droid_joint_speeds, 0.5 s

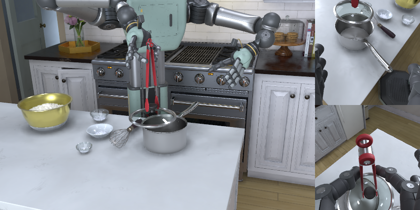R joints 122 54 -107 127 -58 -30 -123, 628 -189 351, 83 14 -55, 17 -99 1, 17, tips 0 -18 144, 23 78 145, 0 17 146, -23 78 145. L joints 69 51 -59 93 -69 31 140, 564 121 239, -2 -82 -57, -100 -2 7, 126, tips 0 76 145, 23 -74 147, 0 -74 147, -23 -74 147. Torso joints 838. Camera 1801 -519 643, -89 27 -36, 30 95 -2

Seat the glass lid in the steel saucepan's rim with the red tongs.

[0.00, 0.01, 0.00, 0.00, 0.01, 0.00, -0.02, 0.99, 0.000, 0.000, 0.000, 0.000, 0.000, 0.000, 0.000, 0.000, 0.000, 0.000, 0.000, 0.000, 0.00, 0.00, 0.00, 0.00, 0.00, 0.00, 0.00, 0.00, 0.000, 0.000, 0.000, 0.000, 0.000, 0.000, 0.000, 0.000, 0.000, 0.000, 0.000, 0.000, 0.000]
